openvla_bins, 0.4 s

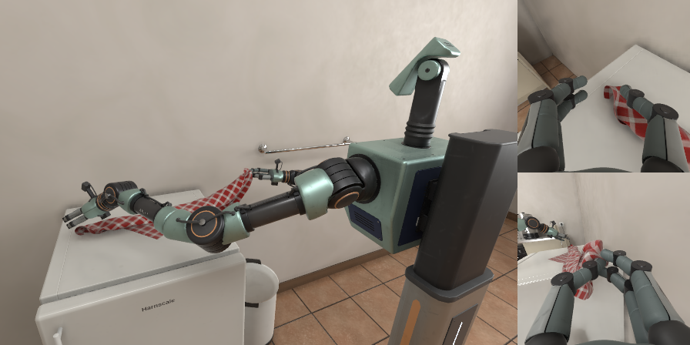R -34 6 1297, -98 -9 -19, -15 -31 94, 0, tips 0 -5 144, 12 4 147, -12 -7 143. L -586 145 916, -81 36 47, 37 -31 88, 47, tips 0 32 145, 12 -31 147, -12 -32 146. Camera 1419, 4 -93 -35

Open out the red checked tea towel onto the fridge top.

128 128 128 128 128 128 1 128 128 128 128 128 128 128 128 128 145 121 109 114 142 111 94 128 128 128 128 128 128 128 128 128
